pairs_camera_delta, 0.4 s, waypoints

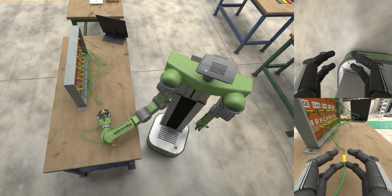R -355 117 1284, -31 -64 70, 95 -23 22, 22, tips 18 -19 147, 18 19 146, -18 13 144, -18 -5 142. L 593 325 1833, 13 29 95, -37 90 -23, 40, tips 18 28 147, 18 -28 147, -18 -28 147, -18 28 147. Base. Camera 2112, 8 -49 -87

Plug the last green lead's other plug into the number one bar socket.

R: position x=-1 y=+0 z=+1 rotation rx=+0.1 ry=+0.1 rz=+0.1 grip=+1 thumb thumb_x=+0 thumb_y=-1 thumb_z=+0 index index_x=+0 index_y=+1 index_z=+0 middle middle_x=+0 middle_y=-12 middle_z=-5 ring ring_x=+0 ring_y=+15 ring_z=-9 | L: position x=-1 y=-1 z=+0 rotation rx=-0.2 ry=-0.1 rz=-0.1 grip=+1 thumb thumb_x=+0 thumb_y=+0 thumb_z=+0 index index_x=+0 index_y=+0 index_z=+0 middle middle_x=+0 middle_y=+0 middle_z=+0 ring ring_x=+0 ring_y=+0 ring_z=+0 | base forward=+2 left=+3 turn_left=-0.5
